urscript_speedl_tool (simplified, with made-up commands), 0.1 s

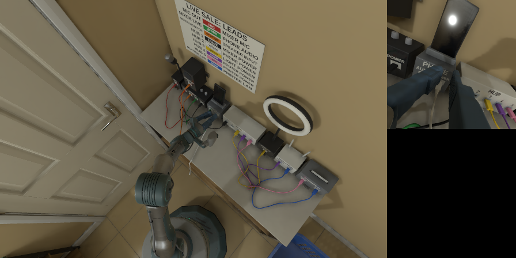R -43 1104 511, 69 23 68, 72 -15 -68, 19. Base. Camera 2046, -13 92 37, 99 14 0

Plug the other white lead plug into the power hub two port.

speedl(in_tool([0.006, 0.096, -0.063, 0.29, -0.51, -0.47]), a=5)
rq_move(201)
set_base([0.000, 0.000, 0.00])
